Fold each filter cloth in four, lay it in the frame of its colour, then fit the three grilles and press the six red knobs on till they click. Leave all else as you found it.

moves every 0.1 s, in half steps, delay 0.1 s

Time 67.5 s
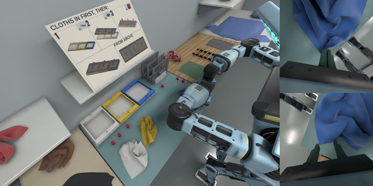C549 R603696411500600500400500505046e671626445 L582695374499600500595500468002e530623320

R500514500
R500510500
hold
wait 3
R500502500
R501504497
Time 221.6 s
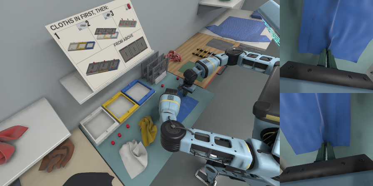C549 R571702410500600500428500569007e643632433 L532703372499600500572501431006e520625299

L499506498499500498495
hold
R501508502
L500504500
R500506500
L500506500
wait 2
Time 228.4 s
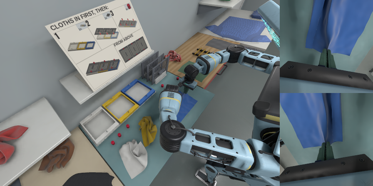C549 R571692410500600500428501569003e644628434 L533693371500600500572500431002e519621297

R499450498 L502448496500502500500e497470492
R500450500 L503450498e499468494
R502450499 L502450499
R502452499e501468502 L503452498
R504452495500502500500 L506452494
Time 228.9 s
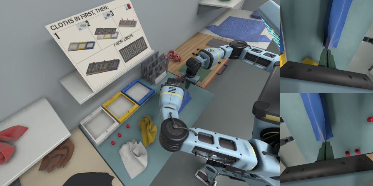C549 R571678410500600499428501569003e644621435 L533679371500600500572500430002e519614296

R511458491 L510456489
R517466485 L517466482
R524470478 L524472478
R529476470 L530476472
R532480468 L532480468
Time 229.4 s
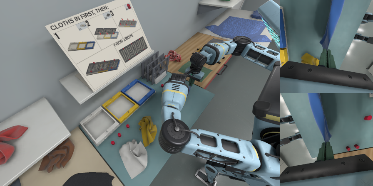C549 R576668406500600500428500570003e646615437 L538669367500600500572500430002e518609292

R534482467 L534482467
R535484466 L534484464e497486476
R535486466 L534486464e498484478
R535490466 L535490466
R534494464e509488504 L537494465
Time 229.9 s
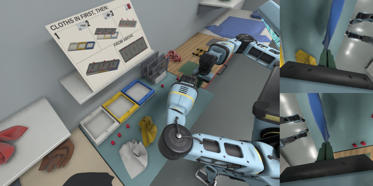C549 R586663396500600500428500570003e651612439 L548664356500600500572500430002e517605285

R534496464 L536498463
R537498465 L534500464
R539500464 L537500465
R537500465 L537500465
R537500465 L534500464
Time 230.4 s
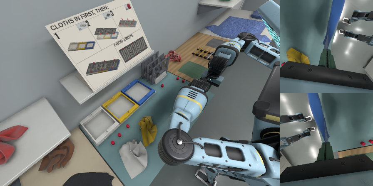C549 R595663387500600500428500570003e652611439 L557664348500600500572500430002e517605282

R536500463 L534500464
R533500465 L534500467e502492496
R532500468 L532502468
R526500477e499490498 L525502475
R517500485e498490497 L518498484500500500500
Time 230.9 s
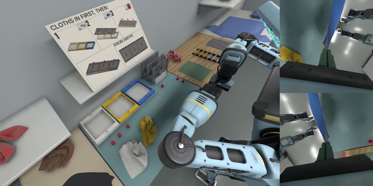C549 R605663378500600500428500570003e652611439 L567664338500600500572500430002e517604279

R509500492 L509500492
R504500495 L503502498
L502500499
hold
hold
